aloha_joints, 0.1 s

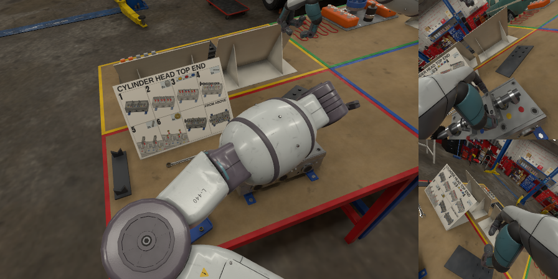R joints 152 51 -87 92 90 -82 31, 797 -257 364, -1 0 -100, 98 20 -1, 13, tips 24 35 134, 26 82 135, 9 55 92. L joints 145 34 -93 125 73 -77 78, 619 -53 167, 0 -2 -100, -95 30 -1, 44, tips 21 -14 153, 21 -103 155, 9 -55 78. Torso joints 322. Base. Camera 309 426 752, 58 -35 -73, -60 -80 -9
[2.532, 0.587, -1.616, 2.177, 1.276, -1.348, 1.366, 0.37, 0.021, -0.014, 0.153, 0.021, -0.103, 0.155, 0.009, -0.055, 0.078, 2.649, 0.889, -1.518, 1.600, 1.563, -1.435, 0.543, 0.11, 0.024, 0.035, 0.134, 0.026, 0.082, 0.135, 0.009, 0.055, 0.092, 0.322, 0.000, 0.000, 0.000]

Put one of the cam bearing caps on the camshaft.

[2.527, 0.587, -1.618, 2.180, 1.268, -1.347, 1.369, 0.24, 0.022, -0.036, 0.151, 0.023, -0.082, 0.153, 0.009, -0.056, 0.078, 2.649, 0.889, -1.519, 1.600, 1.563, -1.435, 0.543, 0.11, 0.024, 0.034, 0.134, 0.025, 0.083, 0.135, 0.009, 0.055, 0.092, 0.322, 0.000, 0.000, 0.000]
